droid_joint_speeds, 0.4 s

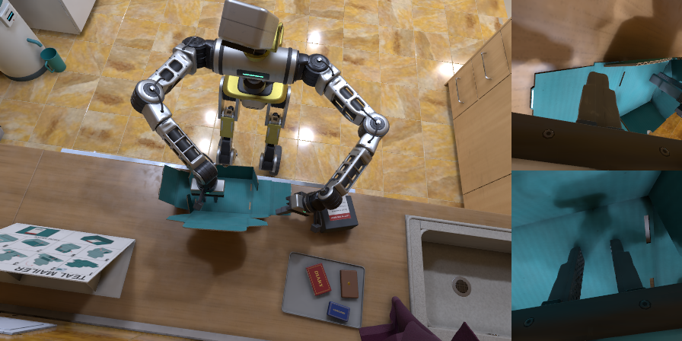R joints 110 18 -121 80 -71 66 50, 528 -91 16, 11 1 -99, 9 -100 0, 30. L joints 90 49 -96 80 -52 57 25, 544 168 39, 14 -67 -73, 7 -73 68, 0. Torso joints 371. Base. Camera 836 63 1120, -37 0 -93, -14 99 5

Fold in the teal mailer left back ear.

[0.00, 0.00, 0.00, 0.00, 0.00, 0.00, 0.01, 0.72, -0.06, -0.41, 0.04, -0.39, -0.01, -0.16, 0.01, 1.00, 0.000, 0.000, 0.000, 0.000]
